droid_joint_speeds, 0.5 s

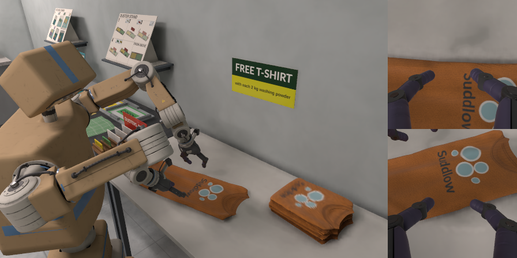R joints 107 -13 -117 112 -52 -42 -88, 375 76 881, 56 43 -71, 52 -85 -11, 52, tips 0 -35 146, 0 34 147. L joints 116 4 -131 93 -68 4 -44, 476 229 883, 28 32 -90, 78 -62 2, 52, tips 0 35 146, 0 -34 146. Torso joints 452. Base. Camera 322 -848 1579, 12 89 -44, 99 -16 -5

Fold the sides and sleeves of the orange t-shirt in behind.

[-0.20, 0.03, -0.07, -0.13, 0.41, -0.13, -0.86, 0.59, 0.000, 0.000, 0.000, 0.000, 0.000, 0.000, -0.07, -0.03, -0.06, 0.01, 0.02, -0.15, -0.07, 0.59, 0.000, 0.000, 0.000, 0.000, 0.000, 0.000, -0.001, 0.000, 0.000, 0.000]
